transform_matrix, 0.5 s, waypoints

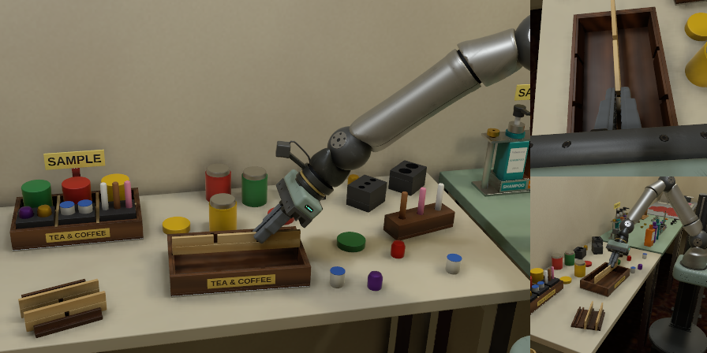R 480 -369 895, 69 -5 -73, -7 -100 0, 5. Camera 745 754 1573, -21 -87 -44, -97 23 2
matrix: 0.724 -0.072 0.686 0.480 -0.051 -0.997 -0.051 -0.369 0.688 0.002 -0.726 0.895; gripper: 0.005

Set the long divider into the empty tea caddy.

matrix: 0.723 -0.072 0.687 0.482 -0.051 -0.997 -0.051 -0.369 0.688 0.002 -0.725 0.894; gripper: 0.000
